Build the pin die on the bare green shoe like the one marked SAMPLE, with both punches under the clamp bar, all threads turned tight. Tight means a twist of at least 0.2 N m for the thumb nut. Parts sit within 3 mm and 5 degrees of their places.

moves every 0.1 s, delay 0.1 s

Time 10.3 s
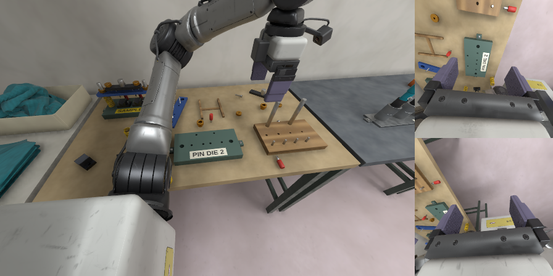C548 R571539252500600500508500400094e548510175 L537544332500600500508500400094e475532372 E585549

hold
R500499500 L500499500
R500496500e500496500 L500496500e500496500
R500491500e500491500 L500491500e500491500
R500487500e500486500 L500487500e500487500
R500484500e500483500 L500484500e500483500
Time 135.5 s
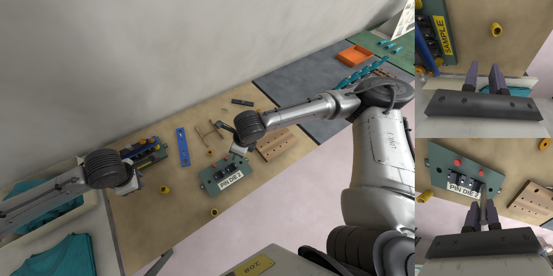C562 R529630303500600501549499587016e608570316 L440627274500600500541500409024e376577224 E476562

R461504466499525500500
R462507467500522500500
R463511469500519501500e445515508
R471516475500515501500e456517503
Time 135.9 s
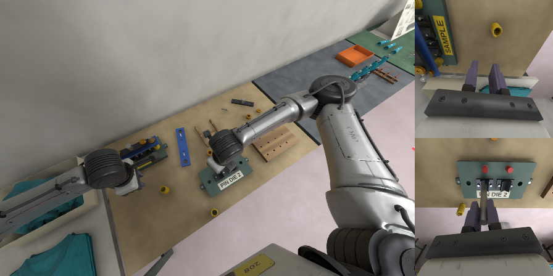C562 R512632288500600501577499564016e585576324 L440628274500600500541500409024e376577224 E476562

R484520486500509500500e475516500
R494517495500505500500
hold
R501501500
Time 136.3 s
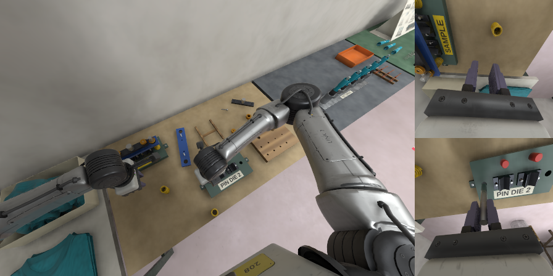C562 R503640281500600501586500551016e572583324 L440628274500600500541500409024e376577224 E476562

hold
hold
R501502500
R501504500
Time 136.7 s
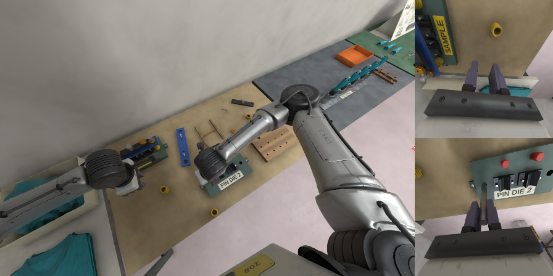C562 R504641281500600501586500551016e572584324 L440628274500600500541500409024e376577224 E476562

R501506500
R500507501
R500504501
R500501500
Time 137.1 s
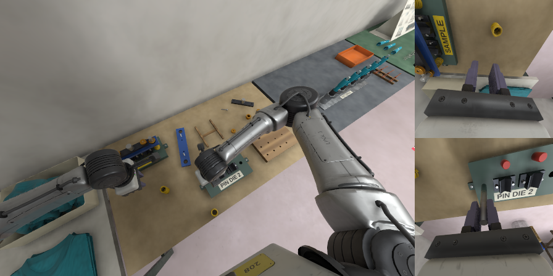C562 R504644281500600501586500551016e572585324 L440628274500600500541500409024e376577224 E476562

hold
hold
R500506500
R500511500
R500508500
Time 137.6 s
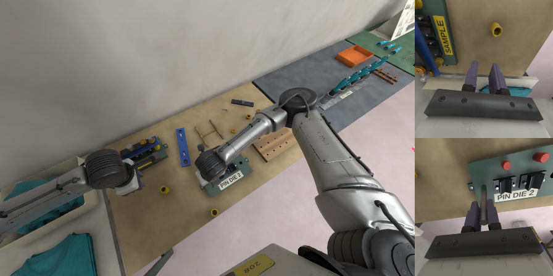C562 R504646281500600501586500551016e572586324 L440628274500600500541500409024e376577224 E476562

R500502500
hold
hold
R500502500500500500519
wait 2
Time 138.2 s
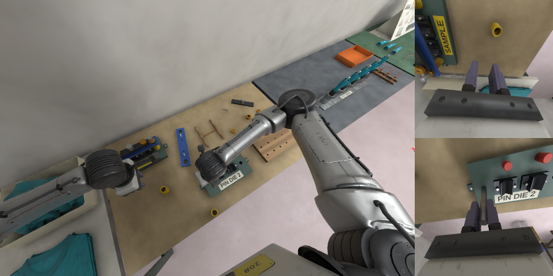C562 R504647281500600501586500551016e572587324 L440628274500600500541500409024e376577224 E476562

L500500500
hold
hold
R500492500
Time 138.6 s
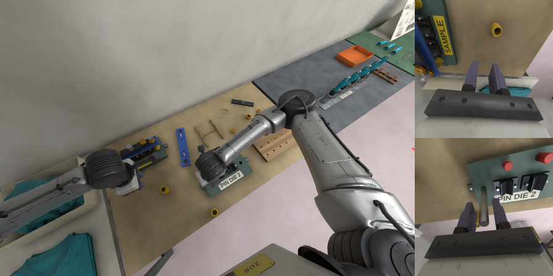C562 R504647281500600501586500551035e572588323 L440628274500600500541500409024e376577224 E476562

R500478500
R500465501
R501455502
R510457508e514468503
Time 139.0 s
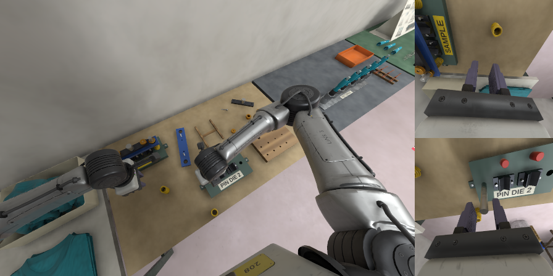C562 R504639281500600501586500551035e572583325 L440628274500600500541500409024e376577224 E476562

R525468519
R536480528
R540487531
R540492532
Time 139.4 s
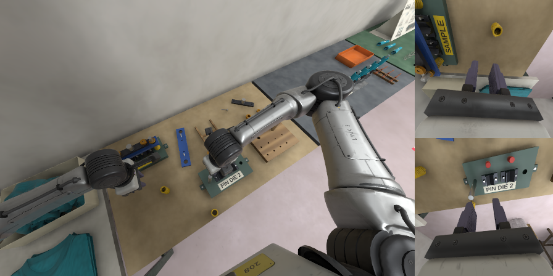C562 R513624288500600501586500551035e587572324 L440628274500600500541500409024e376577223 E476562

R540495532
R541496533
R541497533
R541498532
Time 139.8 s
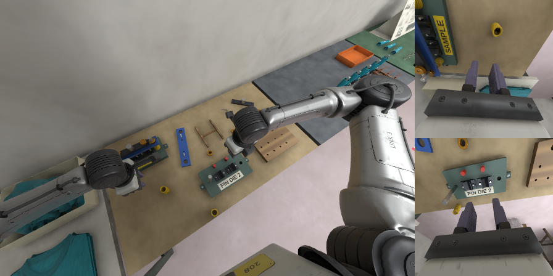C562 R531621302499600500586500551035e612569315 L440628274500600500541500409024e376577224 E476562

R541500532e540496472
R541501533e534496473
R541501533e528497475
R541502533
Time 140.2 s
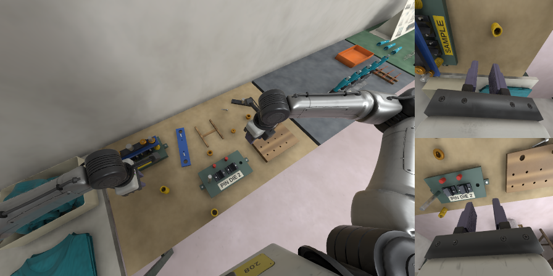C562 R549620317499600500586500551035e630568302 L440628274500600500541500409024e376577224 E476562

R540503532
R540504532
R540505532
R541506533
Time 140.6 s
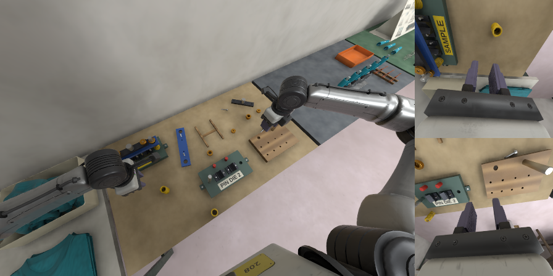C562 R567622331499600500586500551035e639568293 L440628274500600500541500409024e376577224 E476562

R541508533
R539511531500500499500
R537515530
R529519524
